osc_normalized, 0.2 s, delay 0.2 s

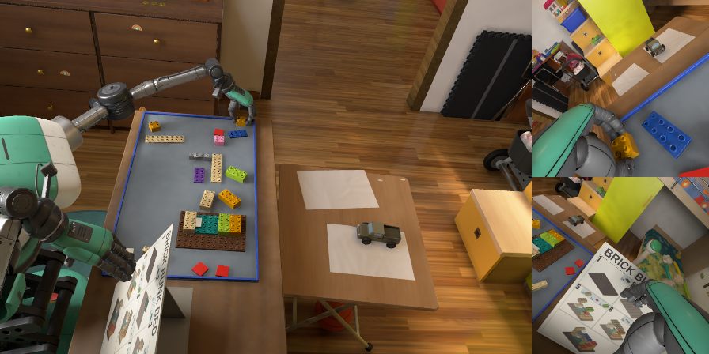R 423 -206 1032, 0 0 -100, 100 0 0, 96, tips 15 -12 123, 21 106 124, 4 106 125, -13 107 122, -28 104 102. L 713 570 801, 0 0 -100, -100 1 0, 27, tips 15 -26 124, 24 -68 125, 6 -68 125, -10 -40 63, -21 -39 57. Base. Camera 648 -717 1821, 10 70 -71, 99 -3 11

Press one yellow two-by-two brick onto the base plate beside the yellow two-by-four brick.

[0.000, 0.000, 0.000, 0.000, 0.000, 0.000, -1.00, 0.000, 0.000, 0.000, 0.000, 0.000, 0.000, 0.000, 0.000, 0.000, 0.000, 0.000, 0.000, 0.000, 0.000, 0.000, 0.003, 0.002, 0.054, 0.000, 0.000, 0.000, 0.75, 0.000, 0.000, 0.000, 0.000, 0.000, 0.000, 0.002, 0.006, 0.003, 0.000, 0.000, -0.009, -0.001, 0.001, -0.006, 0.000, 0.000, 0.000]
